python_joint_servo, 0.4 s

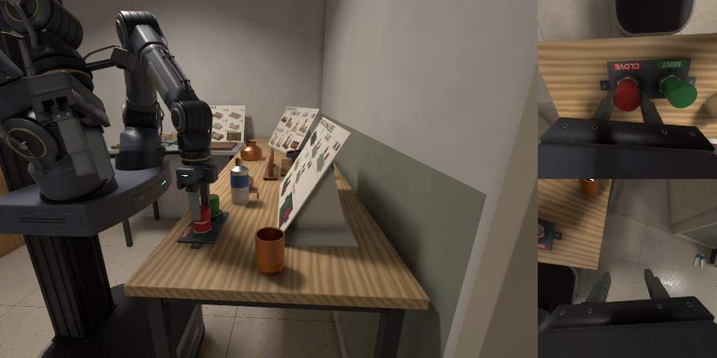R joints -5 -20 -20 129 -48 47 168, 307 -396 237, 33 -26 -91, 26 -90 35, 58. L joints -63 65 -23 83 10 50 35, 378 -171 70, 1 0 -100, 13 99 0, 43. Torso joints 456. Base. Camera 581 -746 337, -6 95 -30, 100 6 0
right.servo_j([-0.080, -0.346, -0.342, 2.259, -0.830, 0.826, 2.941])
right.gripper.move(0.058)
left.servo_j([-1.101, 1.143, -0.397, 1.443, 0.174, 0.872, 0.613])
left.gripper.move(0.043)
torso.move(0.456)
base.move(0.000, 0.000, 0.000)

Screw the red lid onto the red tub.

right.servo_j([-0.080, -0.346, -0.342, 2.258, -0.829, 0.828, 2.940])
left.servo_j([-0.966, 1.109, -0.184, 1.445, -0.087, 0.861, -0.130])
left.gripper.move(0.034)
